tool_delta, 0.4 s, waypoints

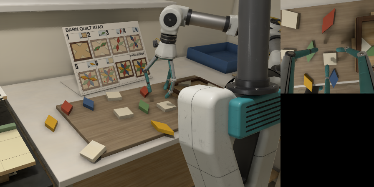R 115 458 1045, -3 100 4, 100 3 0, 70, tips 0 -41 200, 36 21 200, -36 21 199. Base. Camera 1316, 3 41 91, 100 -7 0

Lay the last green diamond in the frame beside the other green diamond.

R463441521498495470501t500499500i501500500m499500500 B500500500
